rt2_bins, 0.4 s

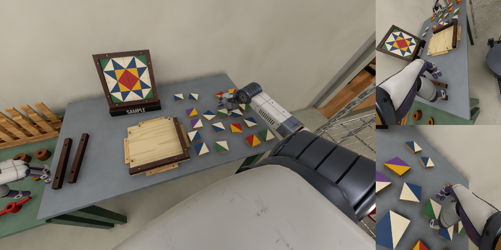R 460 -527 842, 0 0 -100, 97 -26 0, 64, tips 15 8 124, 24 86 126, 6 87 125, -10 40 66, -21 39 60. L 480 270 961, 0 1 -100, -26 97 1, 38, tips 15 -20 125, 24 -74 125, 6 -73 125, -10 -40 66, -21 -39 59. Base. Head -35 52. Camera 111 -42 1433, 50 -35 -79, -57 -82 0

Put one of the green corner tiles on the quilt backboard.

0 128 129 115 127 129 128 85 128 128 128 128 128 128 128 128 128 128 128 128 128 128 128 128 128 128 128 128 128 154 128 128 128 128 128 128 128 128 128 128 128 128 128 128 128 128 128 128 128 128
